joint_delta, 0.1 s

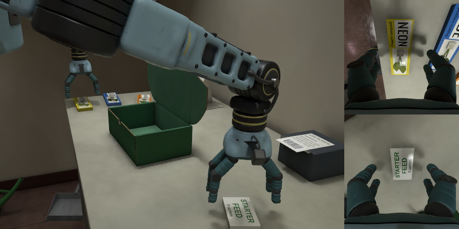R joints 69 58 -92 77 83 -69 -139, 502 -380 55, 0 0 -100, -94 35 0, 102, tips 19 -59 131, 19 59 131, -19 59 131, -19 -59 131. L joints 90 104 -124 117 -107 60 20, 283 456 55, 0 0 -100, 100 4 0, 101, tips 19 59 131, 19 -59 131, -19 -59 131, -19 59 131. Torso joints 743. Base. Camera 193 -816 391, 33 88 -33, 94 -35 1

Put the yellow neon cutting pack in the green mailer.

R500500500500500500500499i500500500m500500500r500500500 L498496497497499495501484t500488500i500511500m500511500r500488500 B500500500
